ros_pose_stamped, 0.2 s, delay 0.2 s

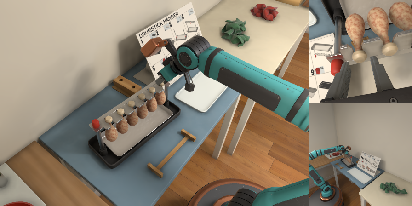R 549 20 211, 57 1 -82, -2 100 0, 35. Camera 55 539 838, 49 -47 -73, -69 -72 0
pose: {position: {x: 0.5490, y: 0.0200, z: 0.2115}, orientation: {x: -0.008, y: 0.955, z: 0.003, w: 0.296}}
gripper: {position: 0.0345}

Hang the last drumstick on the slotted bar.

pose: {position: {x: 0.4758, y: -0.0127, z: 0.2308}, orientation: {x: -0.008, y: 0.928, z: 0.004, w: 0.373}}
gripper: {position: 0.0746}
